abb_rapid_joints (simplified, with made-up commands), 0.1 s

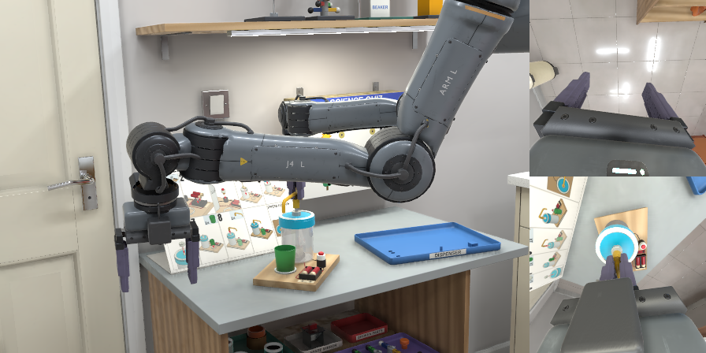R joints 30 2 0 61 52 -92 34, 566 -328 196, 0 0 -100, -100 -4 0, 12. L joints 20 2 20 83 23 -98 86, 526 394 228, 11 -12 -99, -78 -63 -1, 94. Torso joints 643. Base. Camera -10 1195 570, 39 -90 -20, -92 -39 -4
T_ROB_R: MoveAbsJ [29.9,2.0,0.3,61.2,52.4,-91.9,33.9], v10, fine, tool0;
T_ROB_R: g_MoveTo 12.3;
T_ROB_L: MoveAbsJ [19.6,1.5,20.4,82.6,23.3,-98.4,86.1], v10, fine, tool0;
T_ROB_L: g_MoveTo 94.0;
Set_torso [643.3];
Set_base [0.0,0.0,0.0];

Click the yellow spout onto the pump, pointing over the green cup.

T_ROB_R: MoveAbsJ [29.9,2.5,-0.4,61.9,52.8,-92.9,33.8], v40, fine, tool0;
T_ROB_R: g_MoveTo 40.3;
T_ROB_L: MoveAbsJ [19.6,1.5,20.4,82.5,23.3,-98.3,86.1], v10, fine, tool0;
Set_base [0.0,0.1,0.0];
